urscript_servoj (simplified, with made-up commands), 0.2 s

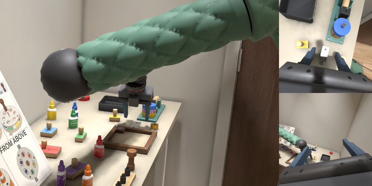R joints 11 23 -2 136 63 -57 143, 657 -155 407, 65 76 -7, 72 -59 37, 110. L joints 56 44 -82 108 -123 58 11, 719 98 38, 24 -33 -91, -81 -58 0, 64. Torso joints 842. Base. Camera -376 1158 580, 69 -67 -29, -68 -73 7
right: servoj([0.1909, 0.4059, -0.0310, 2.3708, 1.1020, -0.9967, 2.4876])
right: rq_move(0)
left: servoj([0.9856, 0.7747, -1.4371, 1.8880, -2.1401, 1.0188, 0.1993])
left: rq_move(107)
set_torso([0.842])
set_base([0.000, 0.000, 0.0000])

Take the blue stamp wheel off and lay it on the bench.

right: servoj([0.1887, 0.4060, -0.0308, 2.3703, 1.1028, -0.9952, 2.4853])
left: servoj([1.0226, 0.7554, -1.4145, 1.9318, -2.1739, 1.1111, 0.3805])
set_torso([0.843])
set_base([0.000, 0.000, 0.0001])
